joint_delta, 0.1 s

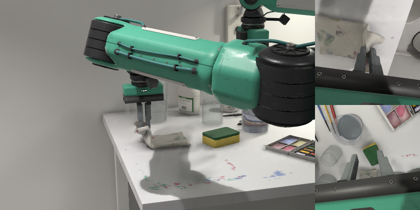R joints 99 2 -90 56 98 -94 -38, 700 52 207, 1 1 -100, -100 -6 -1, 40. L joints 99 40 -114 66 104 -77 20, 726 368 63, -2 -1 -100, 5 100 -1, 8. Torso joints 506. Camera -698 634 516, 94 -20 -26, -22 -98 -3

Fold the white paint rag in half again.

R500499500499500500500500 L508479501519504497538498 T499
